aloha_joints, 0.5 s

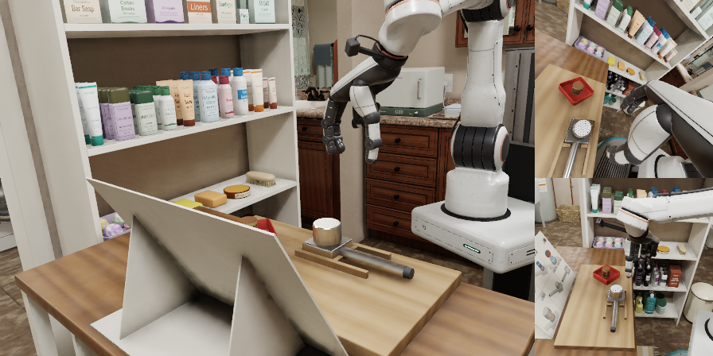R joints -25 -2 103 -73 115 76, 477 42 242, 1 0 -100, 5 -100 0, 95, tips 22 8 176, 34 125 178, 9 125 178, -14 57 94, -30 56 84. Torso joints 432. Base. Camera 982 779 446, -37 -88 -28, -91 40 -6
[-0.435, -0.033, 1.798, -1.266, 2.009, 1.330, 0.70, 0.022, 0.008, 0.176, 0.034, 0.125, 0.178, 0.009, 0.125, 0.178, -0.014, 0.057, 0.094, -0.030, 0.056, 0.084, 0.432, 0.000, 0.000, 0.000]

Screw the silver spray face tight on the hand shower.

done
